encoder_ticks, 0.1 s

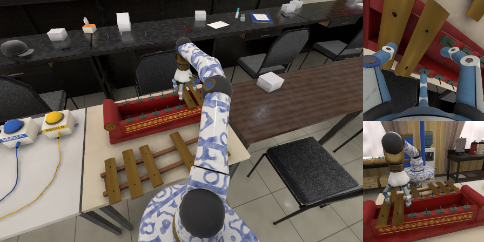R joints -127 -64 -123 49 -49 85 -85, 584 -331 169, 1 1 -100, 32 95 1, 92, tips 0 -67 147, 41 24 146, -41 24 146. Torso joints 492. Base. Camera 3 104 754, 53 -39 -75, -59 -81 0
600,1320,647,2601,1495,3016,1077,92,0,-67,147,41,24,146,-41,24,146,492,0,0,2048

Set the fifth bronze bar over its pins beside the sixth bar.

622,1363,665,2687,1506,3002,1121,107,0,-71,147,49,29,146,-50,29,146,492,0,0,2048
